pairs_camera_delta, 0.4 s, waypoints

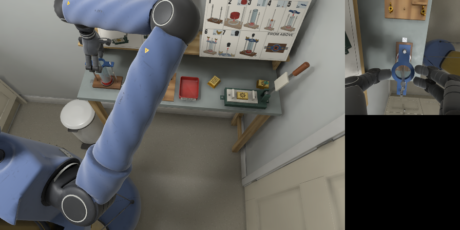R -349 -252 1081, -5 41 91, -9 90 -42, 50, tips 0 -36 161, 15 37 163, -15 36 163. Base. Camera 1856, 1 -44 -90

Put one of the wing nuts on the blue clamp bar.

position x=+19 y=-16 z=-35 rotation rx=-0.1 ry=+0.1 rz=+0.0 grip=+2 thumb thumb_x=+0 thumb_y=-1 thumb_z=+1 index index_x=+0 index_y=+0 index_z=+0 middle middle_x=+0 middle_y=+1 middle_z=+2 | base forward=+0 left=+0 turn_left=+0.0
